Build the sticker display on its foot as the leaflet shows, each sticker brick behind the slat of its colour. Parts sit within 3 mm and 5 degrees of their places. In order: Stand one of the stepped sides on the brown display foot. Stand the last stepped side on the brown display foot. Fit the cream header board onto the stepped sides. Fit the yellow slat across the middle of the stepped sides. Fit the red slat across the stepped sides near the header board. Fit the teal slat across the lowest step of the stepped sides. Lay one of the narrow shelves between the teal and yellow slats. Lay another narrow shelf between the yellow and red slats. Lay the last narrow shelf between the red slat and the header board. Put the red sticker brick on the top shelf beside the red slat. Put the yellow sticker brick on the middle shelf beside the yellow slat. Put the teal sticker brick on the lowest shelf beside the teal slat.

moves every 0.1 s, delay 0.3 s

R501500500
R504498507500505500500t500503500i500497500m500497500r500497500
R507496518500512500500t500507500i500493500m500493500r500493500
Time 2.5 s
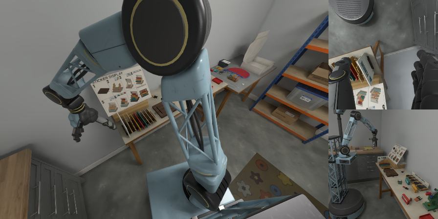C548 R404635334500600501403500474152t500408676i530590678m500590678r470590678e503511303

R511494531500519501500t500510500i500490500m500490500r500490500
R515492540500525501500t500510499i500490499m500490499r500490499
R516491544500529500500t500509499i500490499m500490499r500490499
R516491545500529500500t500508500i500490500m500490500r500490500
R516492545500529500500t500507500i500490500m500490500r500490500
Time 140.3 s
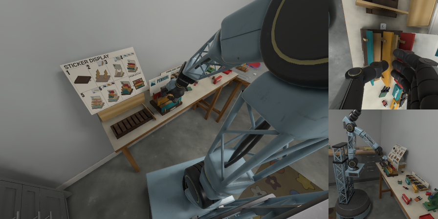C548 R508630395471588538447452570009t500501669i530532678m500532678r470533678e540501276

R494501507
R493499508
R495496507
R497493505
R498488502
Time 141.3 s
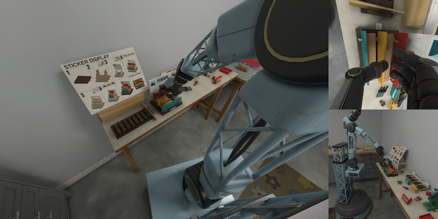C548 R505625398471588538447452570009t500501669i530532678m500532678r470533678e539501277

hold
R499491499500501500500t500501499
R497484497500503500500
R493488494499508499500
R488498493498513499500
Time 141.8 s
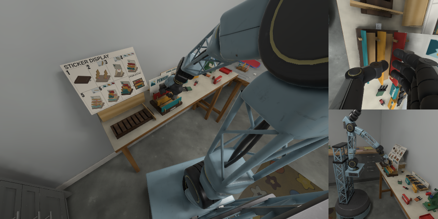C548 R505624398471588538447452570008t500501669i530532678m500532678r470533678e540501275

R485502492499515499500
R486502491499515500500
R487502491499515500500
R486502492499516500500
R485502491499516500500
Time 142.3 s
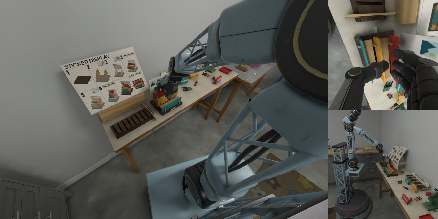C548 R499621394481589542464454581008t500501668i530532678m500532678r470533678e540501271

R485502491498516500500
R485502491498517500500
R485502491498517499500
R484503491498518500500
R481503491498520500500
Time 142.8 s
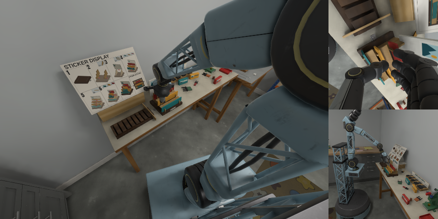C548 R492622390494590543490457590008t500501668i530532678m500532678r470533678e538501270

R480503491498521500500
R477503493497524501500
R475503497497526501500
R476503500498525501500
R478503502498523501500
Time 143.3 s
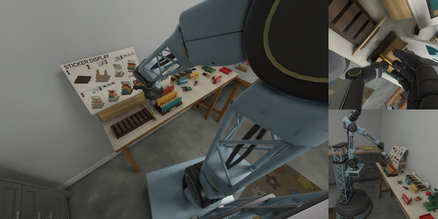C548 R482624385510592538525460588008t500501668i530532678m500532678r470533678e533501279

R481503504498520501500
R483504506499517501500
R483510506499516501500
R481521506499518502500
R484530506499516501500
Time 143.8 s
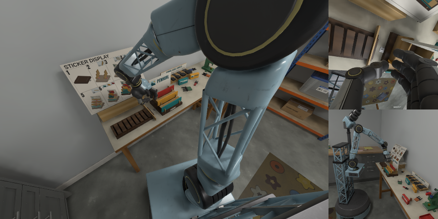C548 R471626386522593529559464572008t500501668i530532678m500532678r470533678e525504294

R491532503499509501500
R497528501500504501500
R499524500
R500515500
R501506500
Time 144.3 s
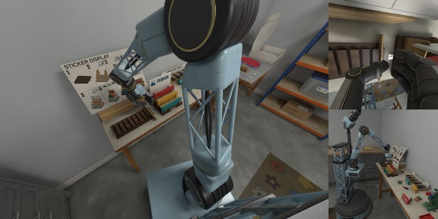C548 R464640388526594521575466557008t500501668i530532678m500533678r470533678e515509309

hold
hold
hold
hold
hold
hold
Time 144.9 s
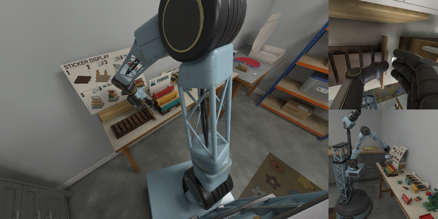C548 R464644388526594522575466557008t500501668i530532678m500533678r470533678e514510311

R501503499t500499501
R502507499499501499500
R501511499
R500512500
R500510500
R500507500
R500505500
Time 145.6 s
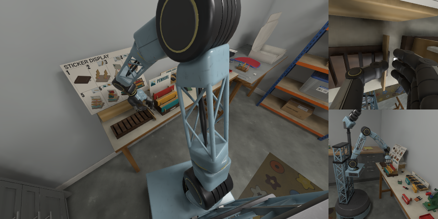C548 R465648388527594521575466557008t500501669i530532678m500533678r470533678e513511313

hold
R500501500
hold
hold
hold
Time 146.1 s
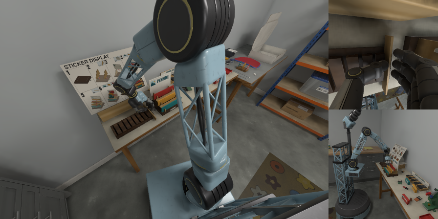C548 R464651388527594521575466557009t500501669i530532678m500532678r470533678e512512314

Rt500503498i500498501m500498501r500498501
hold
Rt500503498
Ri500497500m500497500r500497500
Ri500496500m500497500r500496500
Rm500497500
Ri500496500m500497500r500496500
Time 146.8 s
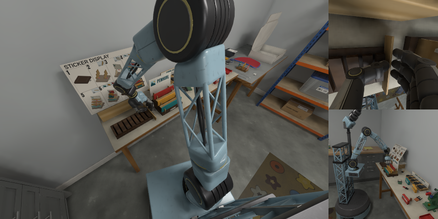C548 R464651388527594521575466557004t500503667i530530679m500530679r470530679e512512314

Rt500501500i500496499m500496499r500496499
Ri500495499r500495499
Rt500501501i500495499m500496500r500495499
Rt500502500
Rm500497500
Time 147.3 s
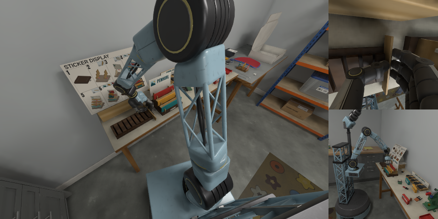C548 R464651388527594521575466557001t500503667i530526679m500527679r470526679e512512314

R500497500t500503499
R501485500t500504498
R502470499500499500500
R508461496500494500500
R516461491501488500500
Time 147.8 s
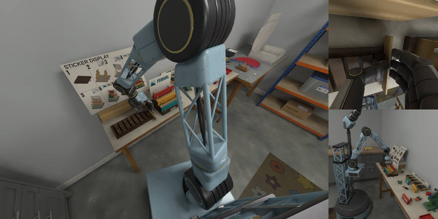C548 R465648388527594521575466557000t500503668i530525679m500526680r470526679e513511313

R527471485501481499500
R534482480501475498500
R537488483501473498500
R536489488501474499500
R534489494501475499500
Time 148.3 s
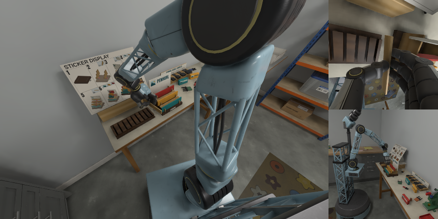C548 R475631382521593529556464575000t500503668i530526679m500526680r470526679e526503292

R532488501502476499500
R529488507502478500500
R523489511501481500500
R517490514501484499500
R513491518501484499500
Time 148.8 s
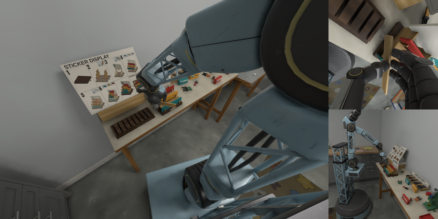C548 R493625380506592539516461590000t500503668i530526679m500526680r470526679e538501269

R511491521501482500500
R510491522501481500500
R505492523502481500500
R500493525502481500500
R498494527502481500500
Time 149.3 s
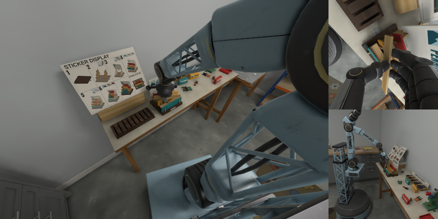C548 R500620390494591540486459590000t500503668i530526679m500526680r470526679e540501268

R496494528502481501500
R495495528501481501500
R494496527501482500500
R496501520502487500500
R498506510501493501500
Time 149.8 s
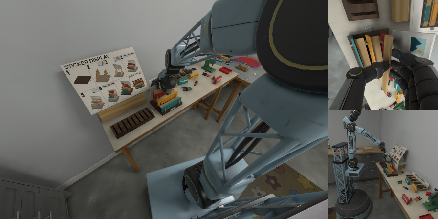C548 R498617404479590537455457579000t500503668i530526679m500526680r470526679e537501279

R500505504
hold
R500500499501500500500
hold
R500500500
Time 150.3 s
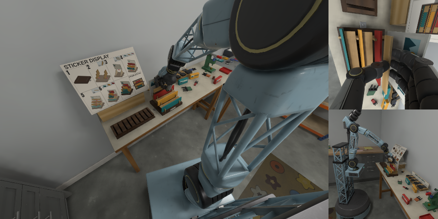C548 R497618410474590535446456572000t500503668i530526679m500526680r470526679e535502286

hold
R499502500
R499504500500499500500
R499507500
R500508500
R501509500
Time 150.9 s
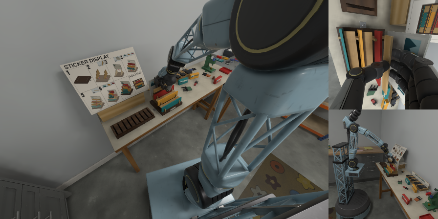C548 R497619410473590536445455571000t500503668i530526679m500526680r470526679e535502286

R501509499
R501507499
R500504499
R500502499
hold
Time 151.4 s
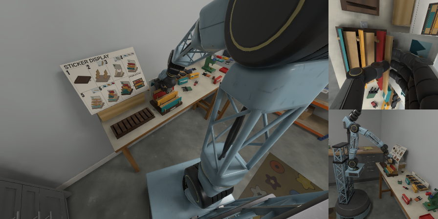C548 R497623410473590536445456571000t500503668i530526679m500526680r470526679e534502288

hold
hold
Rt500495502i500502500m500503500r500502500
hold
Rt500494502
Rt500495503i500502500m500503500r500502500
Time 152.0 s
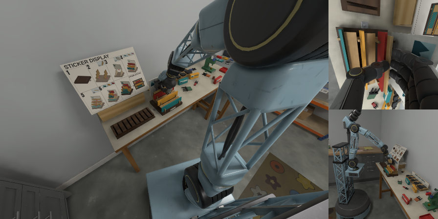C548 R497624410473590536445455571000t500503668i530526679m500526680r470526679e534502288

Ri500503500m500502500r500503500
Rt500497502i500503500m500501500r500503500
Rt500498501i500503500r500503500
Rt500499501
hold
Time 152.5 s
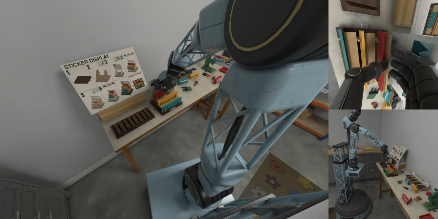C548 R497624410473589536445455571007t500499670i530529679m500530680r470529679e534502288

Rt500500501
hold
hold
hold
Rt500498501
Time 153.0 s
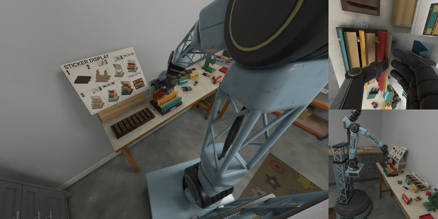C548 R497624410473590536445455571006t500500669i530531680m500530680r470532680e534502288

R501498500501500500500t500497501
R501493500502500502500t500496501
R503492497t500498500
R507495491501500501500t500501499i500501499m500501499r500501499
R510499487t500502499m500502499
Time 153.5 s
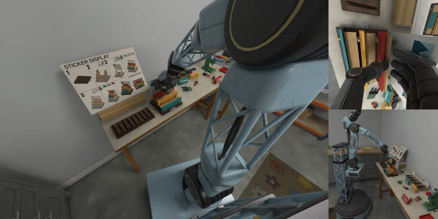C548 R497623410473589537445455570007t500499670i530531680m500530680r470532680e535502287

R511502485t500502499
R508506490
R503508496
R499507502
R496505506
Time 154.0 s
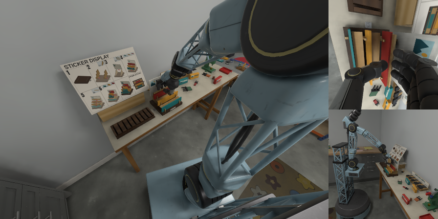C548 R501622404472588538446452570009t500499669i530532679m500532679r470532679e538501281

R494501508
R493500508
R494497507
R497492504
R499487502
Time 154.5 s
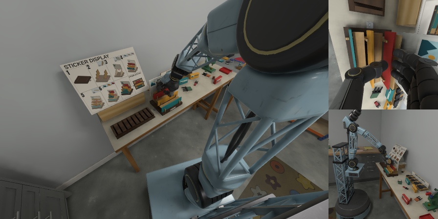C548 R500624406472588538446453570009t500500669i530532679m500532679r470533679e536502285

R500483500
R500486499
R501493499
hold
R500500500
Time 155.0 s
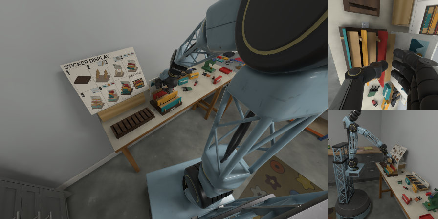C548 R498619408472588538446453570009t500500669i530532679m500532679r470533679e537502282

hold
R502500497499496499500t500502499
R507500492498489497500
R513499488497482495500
R517499484497476494500m500501499
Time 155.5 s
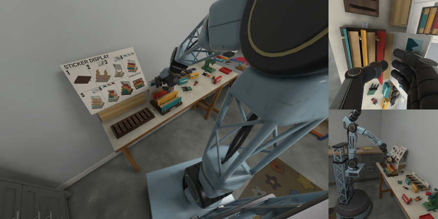C548 R498618407472588537445453569009t500500669i530532679m500532679r470533679e537502282

R519500481497473492500
R519500480497472491500
R517500482498474492500
R515500486499477493500
R511500492499480494500
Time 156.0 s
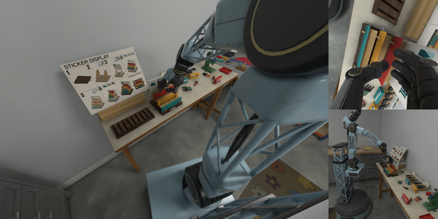C548 R506618399470593522418464543008t500501668i530532679m500532678r470533679e538501282

R506500501500484495500
R500501510500485494500
R495501515501482494500
R490501520502478493500
R487501522503475493500
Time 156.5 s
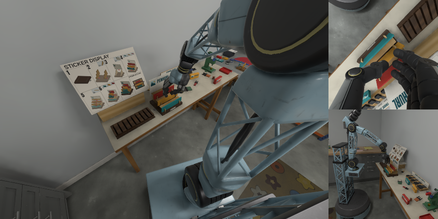C548 R512618395476596511404475509008t500501668i530532679m500533678r470533679e537502285

R484501523504473493500
R483501524505473493500
R483500523507473493500e487504517
R484500522507473494500
R486500518506477496500
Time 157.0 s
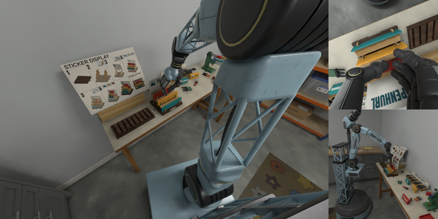C548 R506618406485599506407488464008t500501668i530532679m500533678r470533679e532504298

R491500514505484498500
R494499508504490499500
hold
R500500501
R501500500500500500500
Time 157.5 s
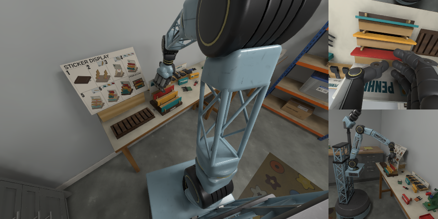C548 R499618416490599511429501430008t500501668i530532679m500533678r470533679e528506304

R500500500
Rt500494502i500505500m500504501r500505500
Rt500466512i500526502m500525503r500526502
Rt500422510i500546499m500552498r500546499
Rt500398493i500573485m500565490r500572485
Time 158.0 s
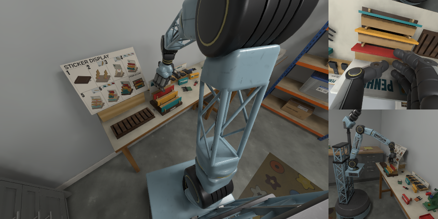C548 R499618416490599512431502428009t500501669i530533679m500533678r470533679e528506304

Rt500412481i500552486m500552486r500560482
Rt500446479i500533486m500533485r500538483
Rt500470482i500518488m500521487r500517489
Rt500486490
Rt500491493i500508495
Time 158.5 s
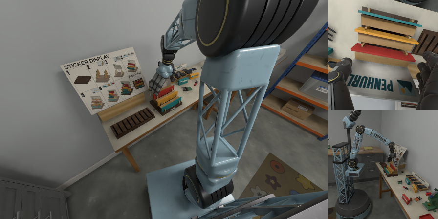C548 R499618416490599512431502428152t500395667i530606668m500605669r470612665e528506304

Rt500494495m500503498
Rt500498497
R499506501t500499499
R498516502
R497523503501500500500
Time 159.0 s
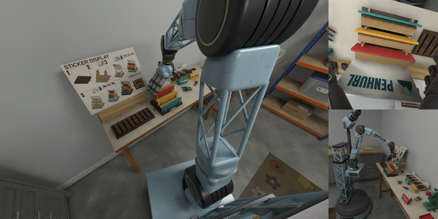C548 R499618416490599512431502428152t500381656i530618660m500618661r470617661e528506304

R498522503
R499518501
R499516501
R499512501
R500506500
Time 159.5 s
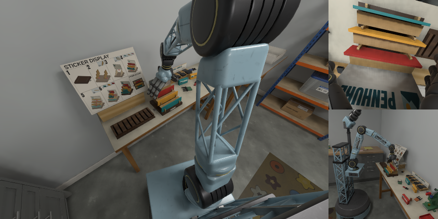C548 R498628418490599513431502428152t500380656i530618660m500618660r470617661e526508309

hold
hold
hold
Rt500512511r500495505
hold
Rt500512511r500494506
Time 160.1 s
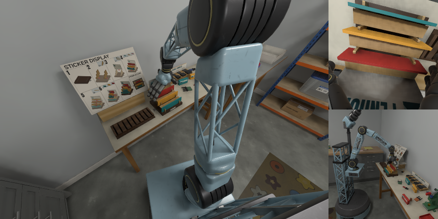C548 R498632418490599513431503428152t500380656i530618660m500618660r470617661e526508310

Rt500510508r500491507
Rr500490507
Rr500488507
hold
hold
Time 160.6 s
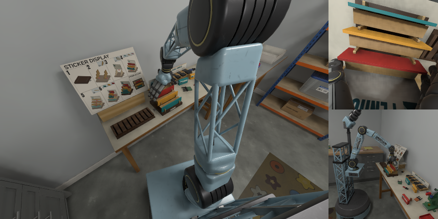C548 R498632418490599513431503428152t500394669i530618660m500618660r470608669e526508310

hold
Rt500502501
Rt500503501r500499501
Rt500504502r500498502
Rr500497503
Rr500496503
Rt500501501r500494503
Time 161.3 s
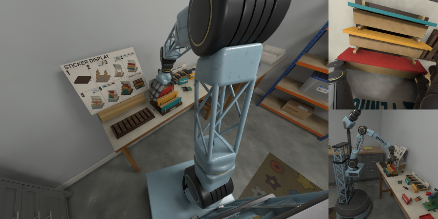C548 R498632418490599513431503428152t500398671i530618660m500618660r470601673e526508310

Rt500500501r500498501
Rr500503497
Rt500500501r500506496
hold
Rt500497498r500495502
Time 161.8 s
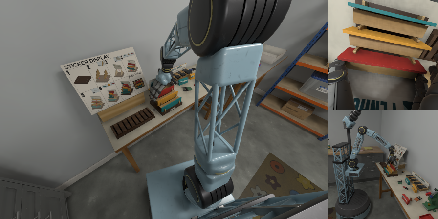C548 R498631418490599513431503428152t500397671i530618660m500618660r470601674e526508310

Rt500499499r500494503
hold
Rt500501500
Rr500497502
R501499500t500501501r500496503
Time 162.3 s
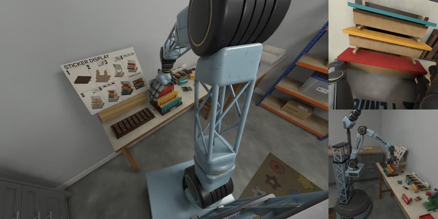C548 R498632418490599513431502428152t500397670i530618660m500618660r470601673e526508310

R502499499t500501501r500495503
R502500499r500495503
R502501499t500502501
Rt500503501r500496501
Rr500499500
Rr500501499
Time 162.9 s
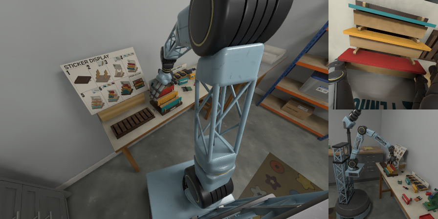C548 R498631418490599513431502428152t500397671i530618660m500618660r470599675e526508310

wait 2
Rt500499500r500497501
R499499500r500496502
Rt500500501r500494503
R499500500r500495503
hold
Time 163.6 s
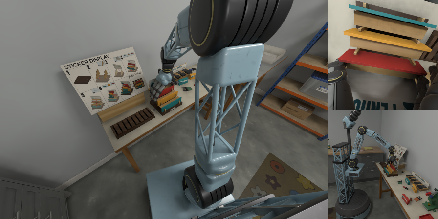C548 R498632417490599513431503428152t500397670i530618660m500618660r470600673e526508310

Rt500504502r500498502
hold
hold
hold
hold
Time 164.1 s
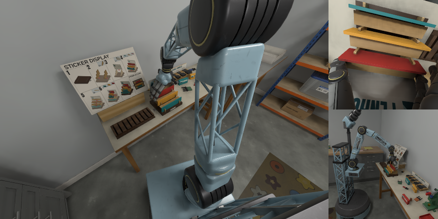C548 R498631417490599513431503428152t500397671i530618660m500618660r470600675e526508310

R499501499
R499500499
R499500499
R499501499
hold
hold
